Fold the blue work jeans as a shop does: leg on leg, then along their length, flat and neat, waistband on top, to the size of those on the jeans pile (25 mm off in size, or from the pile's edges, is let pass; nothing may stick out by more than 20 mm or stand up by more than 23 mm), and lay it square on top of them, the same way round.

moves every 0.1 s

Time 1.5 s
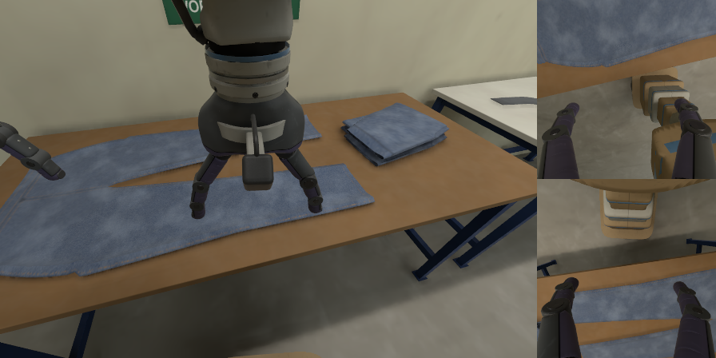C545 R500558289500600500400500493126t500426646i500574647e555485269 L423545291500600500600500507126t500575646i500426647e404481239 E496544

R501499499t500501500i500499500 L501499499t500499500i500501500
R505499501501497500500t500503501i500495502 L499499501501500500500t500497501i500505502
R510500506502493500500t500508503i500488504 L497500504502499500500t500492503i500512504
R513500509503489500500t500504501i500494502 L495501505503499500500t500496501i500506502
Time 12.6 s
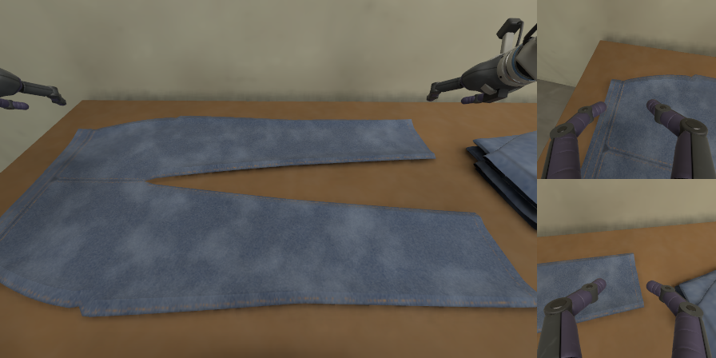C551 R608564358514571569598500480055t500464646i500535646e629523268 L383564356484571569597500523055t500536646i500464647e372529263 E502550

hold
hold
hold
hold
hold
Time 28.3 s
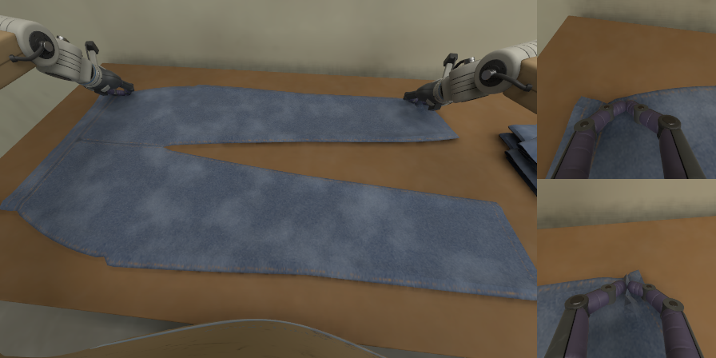C555 R615602389520568571596500473000t500491643i500508643e608542285 L391602397489574566599500516000t500506646i500494647e398540296 E506554

Lt500495500i500506500
hold
L499503498t500494497i500510496
L499503499t500479488i500529482
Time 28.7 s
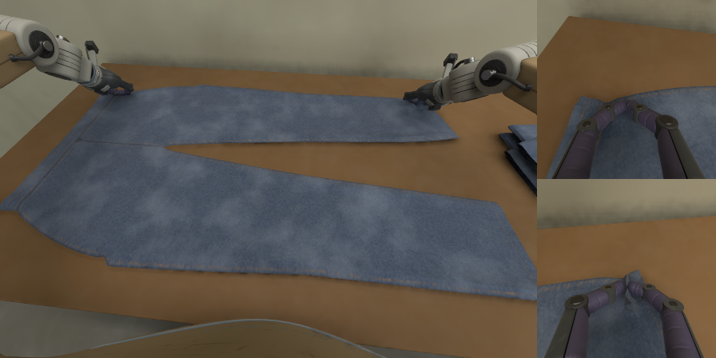C555 R615602389520568571596500473000t500491643i500508643e608542285 L391602397489574566599500516000t500505647i500494648e398540296 E506554

L499502499t500468479i500543466
Lt500465475i500547460
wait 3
L500502498
hold
hold
L500498498
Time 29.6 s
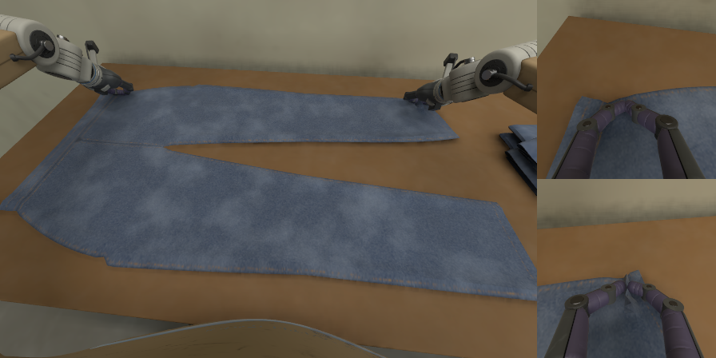C555 R615602388520568571596500473000t500491643i500508643e608542285 L391602397489574566599500516000t500504646i500494647e398540296 E506554

L500495498t500467476
L500493498t500475484i500537473
L501492498500499500500t500492494i500516490
Lt500509499i500495498
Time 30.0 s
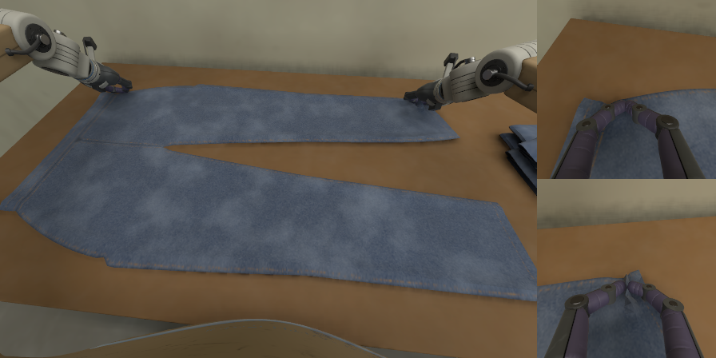C555 R615602388520568571596500473000t500491643i500508643e608542284 L391600397489574566599500517000t500505646i500494647e399539296 E506554

L502497498t500506500i500497499
L502498498500499500500t500510501i500490501
L502498498i500492501
L502498498500499500500t500508500i500491500
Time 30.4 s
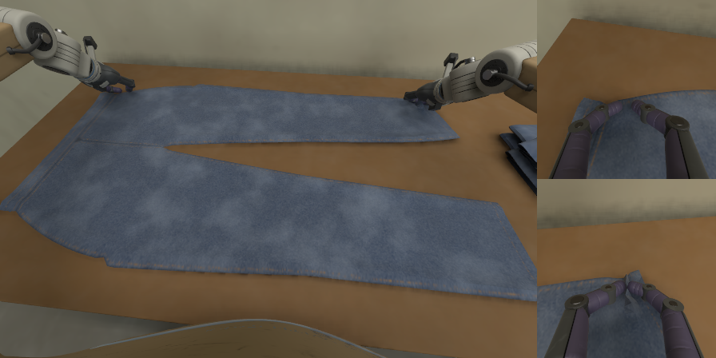C555 R615602388520568571596500473000t500491643i500508643e608542284 L392599397488575566598500518013t500516646i500486647e399539296 E506554

L503498498t500504500i500495500
L503499498501499500500t500506500i500493500
Lt500505500i500494500
L501498498500499500500t500506500i500494500
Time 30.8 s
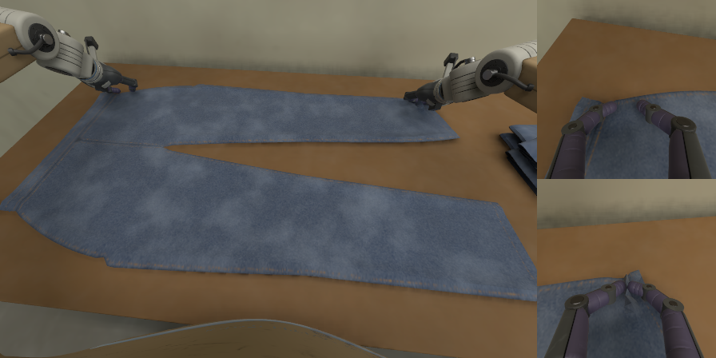C555 R615602388520568571596500473000t500491643i500508643e608542284 L392600397487574566598500519028t500523646i500478646e399539296 E506554

Lt500505500i500495500
L502498498500499501500t500505500i500495500
Lt500505500i500494500
L502499498500499500500t500504500
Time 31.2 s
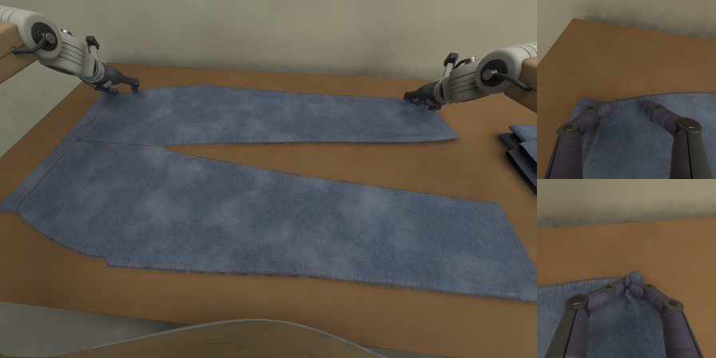C555 R615602388520568571596500473000t500491643i500508643e608542284 L393599397486574566598500521041t500529646i500472647e400539296 E506554

L502498498t500505500i500495500
L502498498500499500500t500504500i500496500
L502498498t500505500i500495500
L502499498500499500500t500504500i500495500
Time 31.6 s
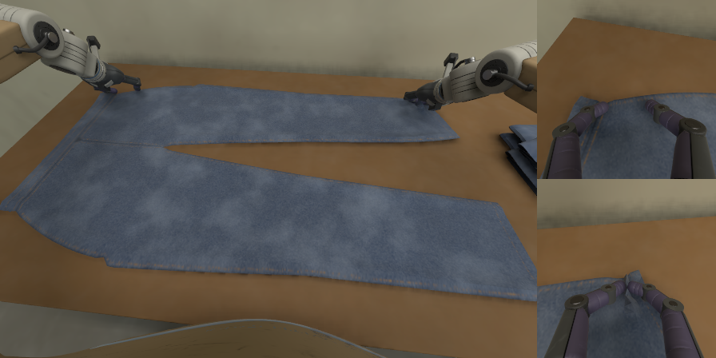C555 R615602388520568571596500473000t500491643i500508643e608542284 L393599398485574565598500522051t500535646i500467647e400539297 E506554

Lt500505500i500494500
L501498498500499500500t500504500
Lt500505500i500495500
L502498498500499500500t500504500i500496500
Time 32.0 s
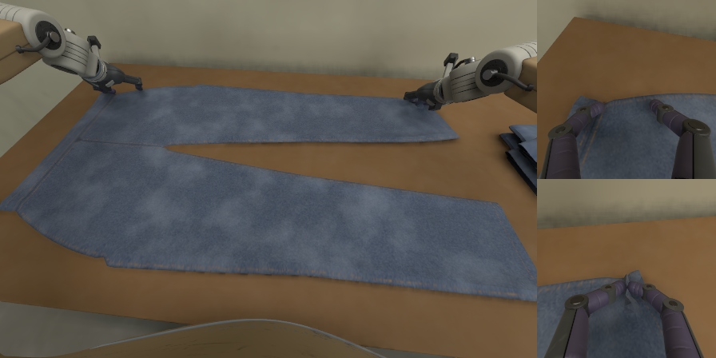C555 R615602388520568571596500473000t500491643i500508643e608542284 L394599398485574565597500523062t500540646i500461647e401539297 E506554

Lt500505500i500494500
L502498498500499500500t500504500
L502498498t500505500i500494500
L502498498500499500500t500504500
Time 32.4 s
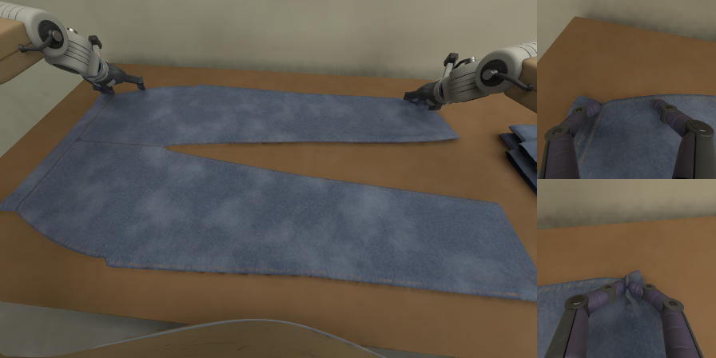C555 R615602388520568571596500473000t500491643i500508643e608542284 L394599398484575565597500524074t500546646i500455647e402539297 E506554

L502498498
hold
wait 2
L500499498
L501501498
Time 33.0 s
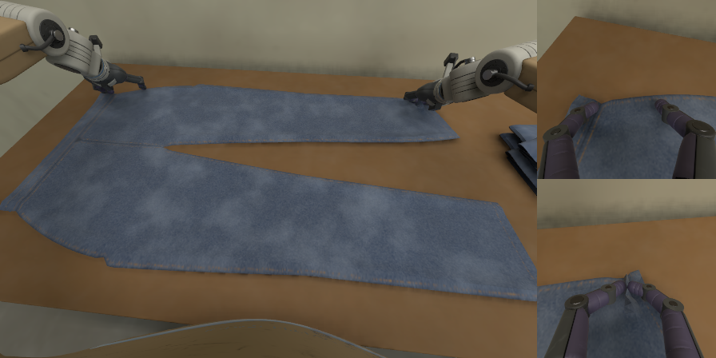C555 R615602388520568571596500473000t500491643i500508643e608542284 L394599398483575565597500525077t500547646i500453647e402539298 E506554

L501502497
L501502497
Ri500463474 L500501498
L501501498
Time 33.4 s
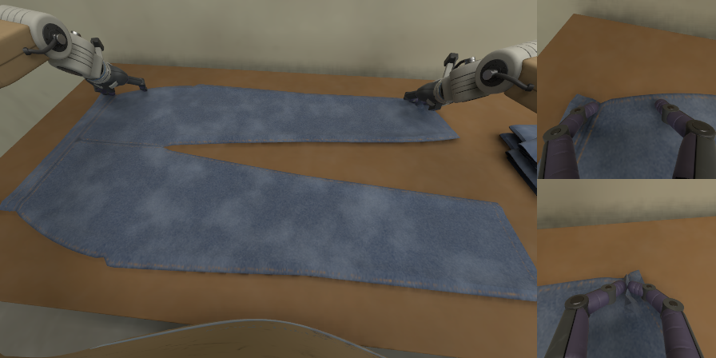C555 R615602388520568571596500473000t500491643i500508643e608542284 L394601398483575564597500525077t500547646i500453647e402539298 E506554

L501502498501500500500
L500502498
hold
R500499498 L500498498
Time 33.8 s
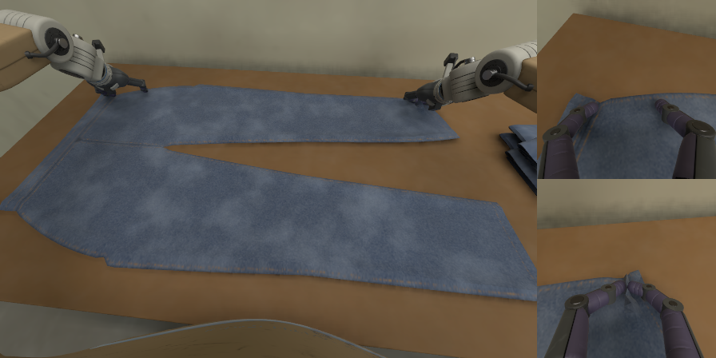C555 R615602388520568571596500473000t500491643i500508643e608542284 L394602398483574565597500525078t500547646i500453646e402540298 E506554

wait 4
L501499498
hold
L501500498
L500501498
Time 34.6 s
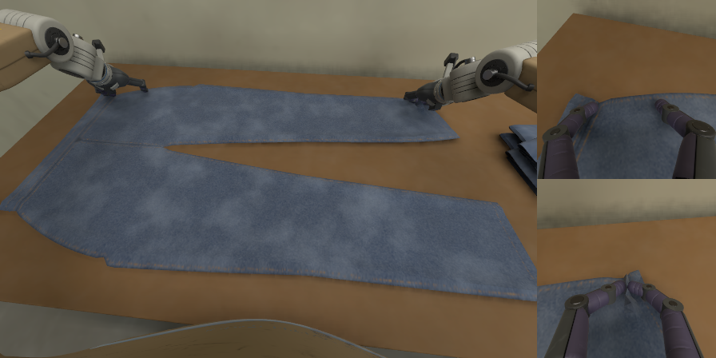C555 R615602388520568571596500473000t500491643i500508643e608542284 L395602398483574565597500525078t500547646i500453646e402540298 E506554

L500502497
Rt500526484
L500502498
L500503498
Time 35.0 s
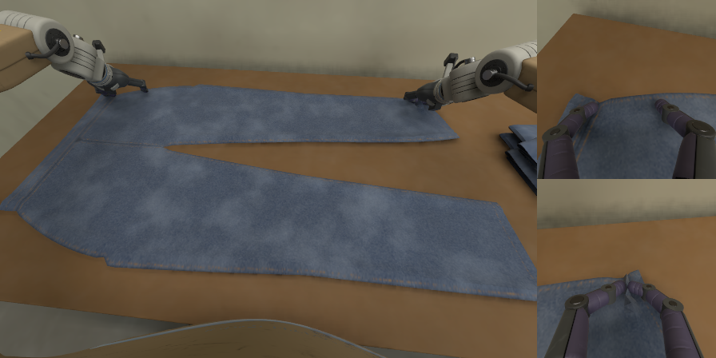C555 R615602388520568571596500473000t500491643i500508643e608542284 L394602398483574565597500525078t500547646i500453646e402540298 E506554

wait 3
Li500500501
hold
Lt500497500i500504501
L501503498t500489499i500517499
Lt500478497i500533495
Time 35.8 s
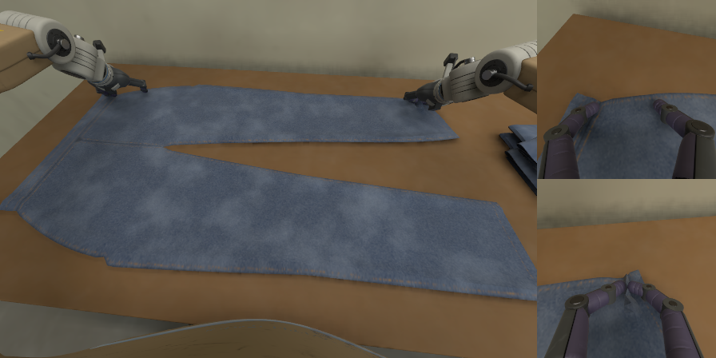C555 R615602388520568571596500473000t500491643i500508643e608542285 L395602399483574565597500525073t500545646i500455647e402540298 E506554

L502503498t500466492i500549485
Lt500469491i500542485
L501502498t500480495i500521493
Lt500493500i500504501
